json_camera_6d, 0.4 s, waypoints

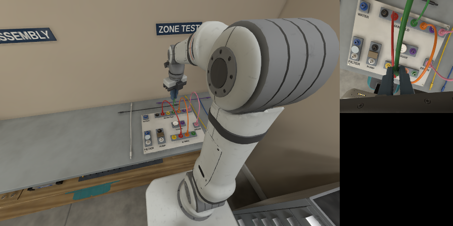R 22 -90 626, -4 65 76, 82 -41 40, 10. Base. Head -13 46. Camera 675, 0 -70 -72
{"arm": {"position": [0.022, -0.090, 0.626], "rotation": [-0.569, -0.638, 0.519, 0.821, -0.408, 0.399], "gripper": 0.010}, "base": [0.000, 0.000, 0.000], "head": [-0.225, 0.802]}

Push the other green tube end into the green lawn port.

{"arm": {"position": [0.112, -0.058, 0.617], "rotation": [-0.832, -0.520, 0.196, 0.523, -0.613, 0.593], "gripper": 0.000}, "base": [0.000, 0.000, 0.000], "head": [-0.225, 0.802]}
